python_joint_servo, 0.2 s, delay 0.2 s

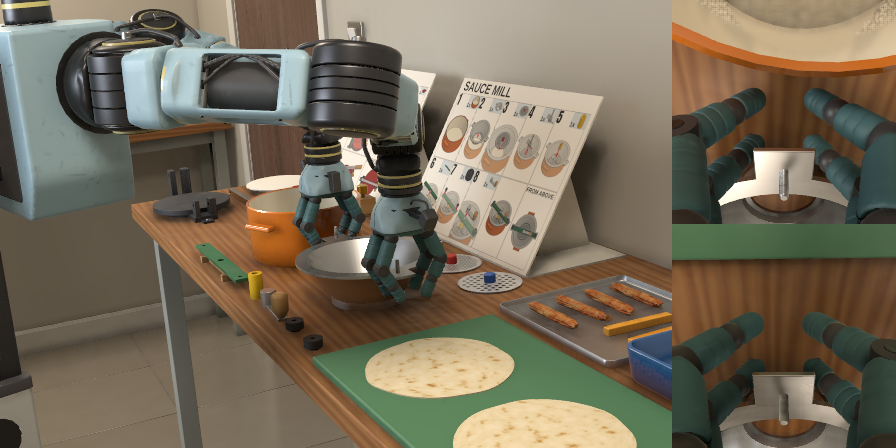R joints 89 70 -107 115 -98 74 62, 414 -293 57, 0 0 -100, -96 27 0, 24, tips 19 -20 131, 19 20 131, -19 22 131, -19 -22 131. L joints 95 2 -117 72 -75 67 50, 489 -27 58, 0 0 -100, 96 -27 0, 24, tips 19 21 131, 19 -19 131, -19 -22 132, -19 22 132. Torso joints 772. Base. Camera -424 -1255 490, 58 77 -25, 78 -62 -8
right.servo_j([1.555, 1.213, -1.876, 2.003, -1.715, 1.284, 1.084])
right.gripper.move(0.024)
right.move_thumb(0.019, -0.020, 0.131)
right.move_index(0.019, 0.020, 0.131)
right.move_middle(-0.019, 0.022, 0.131)
right.move_ring(-0.019, -0.022, 0.131)
left.servo_j([1.666, 0.036, -2.038, 1.255, -1.318, 1.163, 0.872])
left.gripper.move(0.024)
left.move_thumb(0.019, 0.021, 0.131)
left.move_index(0.019, -0.019, 0.131)
left.move_middle(-0.019, -0.022, 0.132)
left.move_ring(-0.019, 0.022, 0.132)
torso.move(0.772)
base.move(0.000, 0.000, 0.000)

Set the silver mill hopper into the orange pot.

right.servo_j([1.579, 1.226, -1.858, 2.018, -1.691, 1.318, 1.074])
right.gripper.move(0.026)
right.move_thumb(0.019, -0.021, 0.131)
right.move_index(0.019, 0.022, 0.131)
right.move_ring(-0.019, -0.021, 0.131)
left.servo_j([1.693, 0.046, -2.026, 1.277, -1.309, 1.181, 0.883])
left.gripper.move(0.026)
left.move_index(0.019, -0.021, 0.131)
left.move_middle(-0.019, -0.022, 0.131)
left.move_ring(-0.019, 0.021, 0.131)
